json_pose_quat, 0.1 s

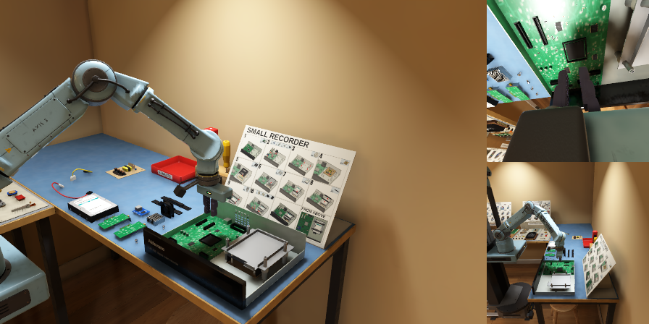R 607 -225 106, 0 0 -100, -1 -100 0, 16. Base. Camera -118 -935 656, 72 58 -37, 63 -78 2
{"arm": {"position": [0.607, -0.225, 0.106], "rotation": [0.002, 1.000, -0.005, 0.001], "gripper": 0.016}, "base": [0.000, 0.000, 0.000]}

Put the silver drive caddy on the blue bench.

{"arm": {"position": [0.613, -0.279, 0.112], "rotation": [0.003, 1.000, -0.005, 0.002]}}
